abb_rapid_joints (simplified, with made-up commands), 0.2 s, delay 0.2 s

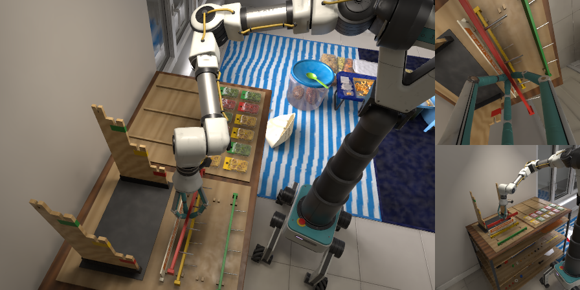R joints 48 72 -70 106 67 -65 -9, 530 -431 161, 17 4 -98, 68 72 15, 3, tips 0 -4 199, 12 8 199, -5 3 199. Torso joints 535. Base. Camera 862 -194 1020, -57 -25 -79, -45 89 4
MoveAbsJ [48.0,71.5,-70.3,106.3,67.1,-64.6,-9.3], v10, fine, tool0;
g_MoveTo 3.0;
Set_thumb [0.0,-4.1,198.7];
Set_index [11.6,8.2,199.2];
Set_middle [-4.5,2.9,198.6];
Set_torso [534.6];
Set_base [0.0,0.0,0.0];

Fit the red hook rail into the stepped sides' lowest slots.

MoveAbsJ [52.6,72.6,-66.7,93.3,75.4,-68.2,-25.6], v300, fine, tool0;
g_MoveTo 0.0;
Set_thumb [0.0,6.6,194.8];
Set_index [-1.4,-0.7,194.3];
Set_middle [7.2,-4.1,192.8];
Set_base [-0.2,0.1,0.0];
